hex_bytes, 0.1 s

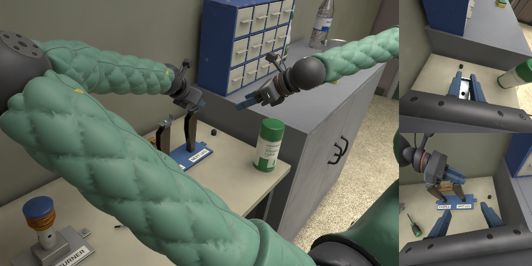R 171 424 853, -67 64 38, 49 0 87, 68. L 32 480 932, 48 64 60, 78 0 -63, 19. Camera 674, 4 54 84, 100 -7 0

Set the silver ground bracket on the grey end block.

800800800800800800619800800800800800800FFF
